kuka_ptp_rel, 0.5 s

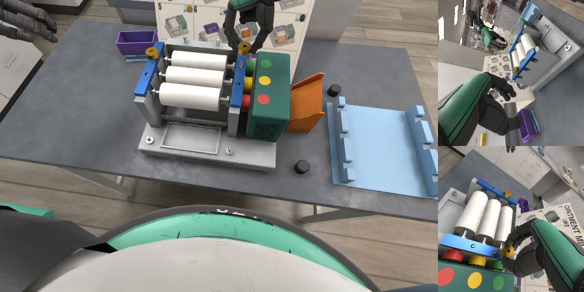R joints 97 38 -87 104 98 -57 -12, 463 13 1023, 1 0 -100, 25 97 0, 18, tips 15 30 124, 24 65 126, 6 63 125, -10 42 56, -22 41 51. L joints 80 111 -72 112 142 -61 -101, 391 405 1061, 48 -7 -87, -13 98 -15, 37, tips 15 -21 124, 23 -73 126, 6 -73 125, -10 -40 66, -22 -39 60. Torso joints 269. Base. Head 9 60. Camera 106 11 1299, 41 7 -91, 15 -99 -1

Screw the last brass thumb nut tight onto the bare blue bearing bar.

R: PTP_REL {A1 -0.07, A2 -0.55, A3 -0.11, A4 0.18, A5 -0.60, A6 0.19, A7 0.84}
R: GRIP(3.5)
L: PTP_REL {A1 0.01, A2 -0.01, A3 -0.09, A4 -0.15, A5 0.09, A6 -0.07, A7 -0.16}
L: GRIP(37.2)
